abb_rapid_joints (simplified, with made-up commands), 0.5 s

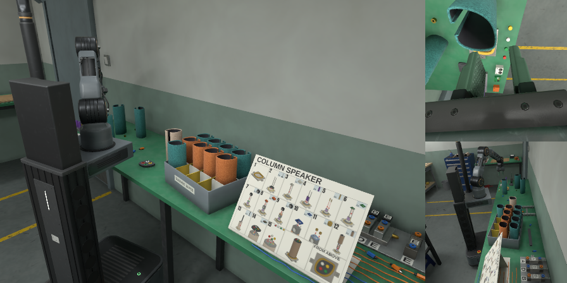R joints -47 26 97 0 57 137, 381 346 279, 0 -1 -100, -100 0 0, 34. Torso joints 572. Base. Camera -811 -1060 707, 83 43 -36, 47 -88 2
MoveAbsJ [-47.2,26.2,96.8,-0.4,57.4,137.5], v10, fine, tool0;
g_MoveTo 33.8;
Set_torso [571.9];
Set_base [0.0,0.0,0.0];

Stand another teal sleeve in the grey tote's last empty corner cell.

MoveAbsJ [-48.6,29.2,92.3,-0.2,58.6,138.7], v50, fine, tool0;
